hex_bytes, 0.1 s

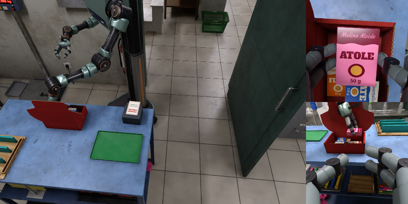R -681 1013 1297, 0 21 -98, -100 0 0, 24, tips 0 -21 146, 12 20 147, -12 20 147. L -663 1124 906, -32 95 3, 10 0 100, 56, tips 0 37 145, 12 -36 147, -12 -36 147. Base. Camera 1248, -1 77 64, 100 2 0

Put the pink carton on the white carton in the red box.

800800800800800800D038008008008008008008008008007E37F285A800800800AC9800800800800800800800800800800800800
